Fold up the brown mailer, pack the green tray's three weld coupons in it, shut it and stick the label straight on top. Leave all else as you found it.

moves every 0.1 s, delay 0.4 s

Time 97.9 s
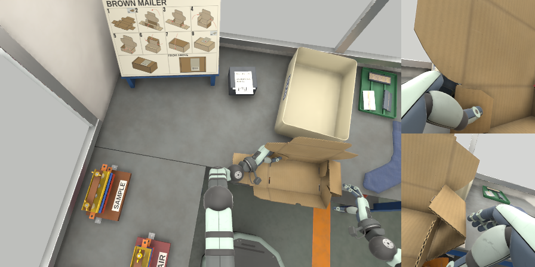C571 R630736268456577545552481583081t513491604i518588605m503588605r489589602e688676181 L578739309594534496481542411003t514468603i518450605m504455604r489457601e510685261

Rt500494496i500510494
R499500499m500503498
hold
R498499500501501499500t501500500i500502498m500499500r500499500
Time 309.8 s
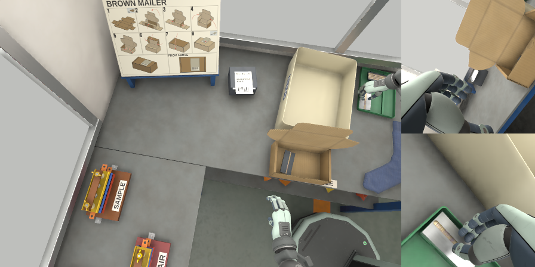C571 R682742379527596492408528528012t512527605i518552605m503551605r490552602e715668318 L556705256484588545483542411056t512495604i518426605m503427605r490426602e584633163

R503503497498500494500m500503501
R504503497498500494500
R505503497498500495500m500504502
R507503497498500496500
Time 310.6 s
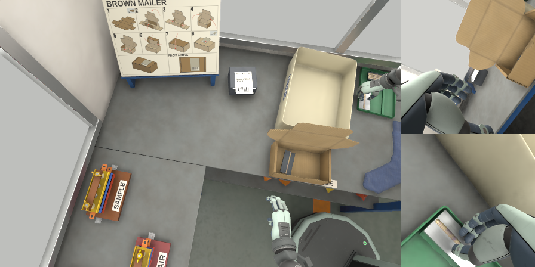C571 R682742378535593490411536527012t512527605i518552605m503552605r490552602e706670317 L556705256484588545483542411056t512495604i518426605m503427605r490426602e584633163

R504503497497500494500
R504503497497500493500i500501501
R504503497498500492500m500504501
R504503497498500494500
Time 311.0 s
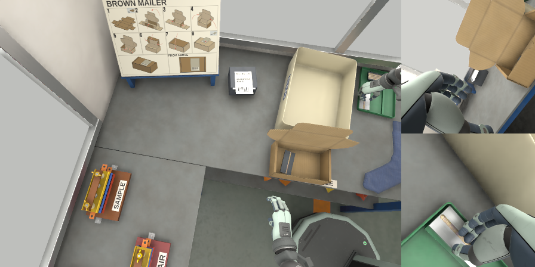C571 R684742378541591488414542527012t512527605i518551605m503551605r490552602e702671316 L557705256484588545483542411056t512495604i518426605m503427605r490426602e584633163

R504503497
Ri500502501
hold
R503503497500500500500
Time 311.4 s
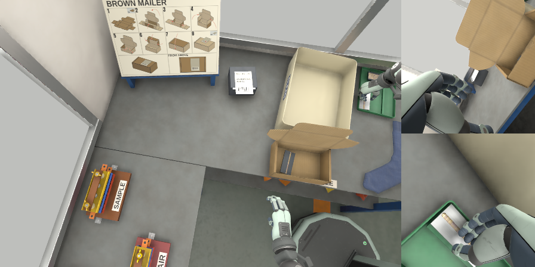C571 R684742378550586485418552526012t512527605i518551605m503552605r490552602e697674315 L556705256484588545483542411056t512495604i518426605m503427605r490426602e584633163

R502499498501500503500
R501496498502500506500t500499500i500504501r500501500e506494503
R502495498502500509500t500496500i500507500m500506500r500504500e512493503
R504496497503500511500t500499500i500501500m500500499r500501500e520493505
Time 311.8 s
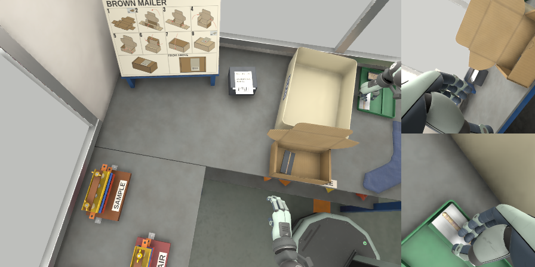C571 R685742378550585485419552526012t512527605i518551605m503552605r490552602e697674315 L557705256484588545483542411056t512495604i518426605m503427605r490426602e584633163

R506497496503499511500t500497500i500502499m500501499r500503500e533490507
R506497495503499511500t500499500i500500499m500499500r500501500e545491506
R504497496504500511500t500495500i500504500m500503500r500505500e549494502
R504497497504500511500t500499500i500501500m500501500r500501500e542501500
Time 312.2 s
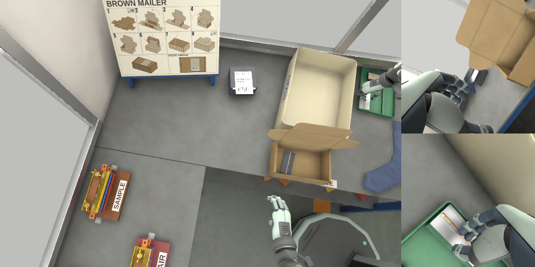C571 R685741378539592488413540528019t512525605i518556606m503557606r490555602e703671316 L556705256484588545483542411056t512495604i518426605m503427605r490426602e584633163

R504498497504500512500t500496500i500503500m500503500r500504500
R504500497503500511500t501499500i500501500m500501500r500501500
R504501497502500509500t501496500i500504500m500504500r500504500
R503502497502500506500t500499500i500501500m500501500r500501500
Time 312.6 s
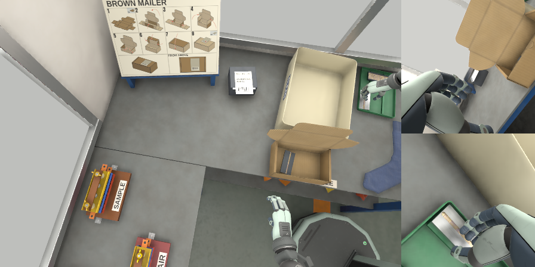C571 R686740377526596492408527529023t512522605i518557605m503557605r490557602e723668318 L557705256484588545483542411056t512495604i518426605m503427605r490426602e584633162

R503503497502500505500t500496500i500503500m500503500r500503500
R503504497501500504500t500493500i500506500m500506500r500506500
R502503498t500490500i500509500m500509500r500509500
Rt500489500i500511500m500511500r500511500
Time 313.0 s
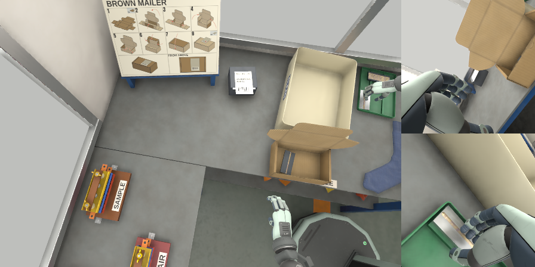C571 R688741377512599496405512529028t513519605i518560605m503560605r490560602e735670316 L557705256484588545483542411056t512495604i518426605m503427605r490426602e584633163

R500501499t500490500i500510500m500509500r500510500
R500502498i500506500
R501502498
Rm500502500
